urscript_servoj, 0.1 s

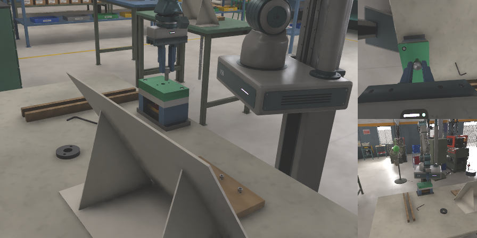R joints 0 14 11 135 -5 31 -96, 395 62 996, 0 0 -100, 93 36 0, 21. Torso joints 590. Base. Camera 620 1087 1294, -23 -89 -40, -97 24 3
servoj([-0.0082, 0.2495, 0.1881, 2.3574, -0.0834, 0.5405, -1.6781])
rq_move(207)
set_torso([0.590])
set_base([0.000, 0.000, 0.0000])

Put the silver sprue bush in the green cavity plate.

servoj([0.0017, 0.2701, 0.1144, 2.3656, -0.0661, 0.5088, -1.7738])
rq_move(255)
set_base([0.000, 0.000, -0.0002])
